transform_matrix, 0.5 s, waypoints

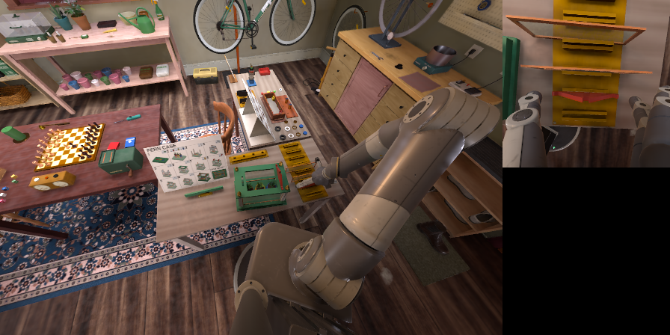R 527 -51 69, 21 11 -97, 51 -86 1, 152, tips 0 -93 176, 30 122 159, 0 90 178, -30 123 159. Base. Head 16 58. Camera 5 175 946, 50 15 -85, 28 -96 0
matrix: 0.835 0.509 0.211 0.527 0.496 -0.861 0.113 -0.051 0.239 0.010 -0.971 0.069; gripper: 0.152; thumb: 0.000 -0.093 0.176; index: 0.030 0.122 0.159; middle: 0.000 0.090 0.178; ring: -0.030 0.123 0.159
base: 0.000 0.000 0.000
head: 0.282 1.021

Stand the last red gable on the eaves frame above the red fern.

matrix: 0.835 0.508 0.212 0.528 0.496 -0.861 0.113 -0.050 0.240 0.011 -0.971 0.036; gripper: 0.148; thumb: 0.000 -0.085 0.176; index: 0.030 0.124 0.157; middle: 0.000 0.082 0.178; ring: -0.030 0.125 0.156
head: 0.280 1.021
